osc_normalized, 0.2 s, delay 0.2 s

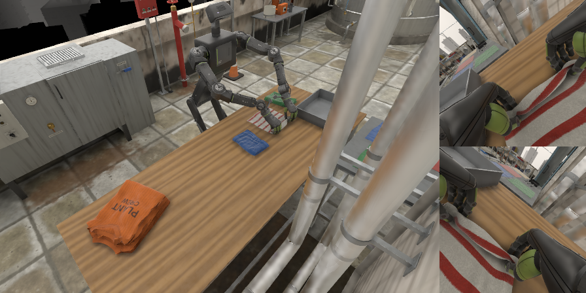R 670 -79 21, 4 10 -99, 99 15 5, 13, tips 16 33 124, 21 62 125, 4 60 125, -13 56 121, -28 58 109. L 667 85 23, 4 -12 -99, -99 15 -6, 14, tips 16 -31 124, 21 -60 126, 4 -61 126, -12 -55 122, -28 -57 109. Base. Camera 1359 -1248 1113, -54 49 -68, 70 71 -4

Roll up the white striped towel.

[-0.014, 0.006, 0.005, -0.003, -0.131, -0.001, 0.71, 0.000, 0.000, 0.000, 0.000, 0.000, 0.000, 0.000, 0.000, 0.000, 0.000, 0.000, 0.000, 0.000, 0.000, 0.000, -0.008, 0.001, 0.011, 0.000, -0.131, 0.004, 0.71, 0.000, 0.000, 0.000, 0.000, 0.000, 0.000, 0.000, 0.000, 0.000, 0.000, 0.000, 0.000, 0.000, 0.000, 0.000, 0.000, 0.000, 0.000]
